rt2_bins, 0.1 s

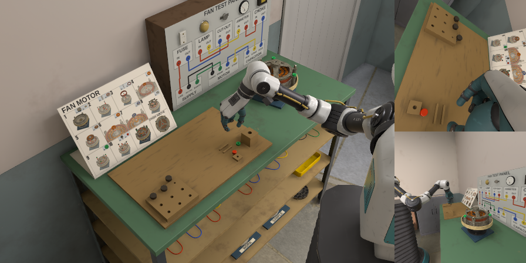R 483 -388 140, -1 -14 -99, 78 62 -9, 16, tips 15 25 124, 15 68 125, 6 43 74, -10 40 66, -22 39 60. Base. Camera 267 677 1098, 23 -70 -67, -96 -28 -4

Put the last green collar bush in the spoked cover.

0 127 126 123 122 125 115 213 128 128 128 128 128 128 128 128 128 128 128 128 128 128 128 128 128 128
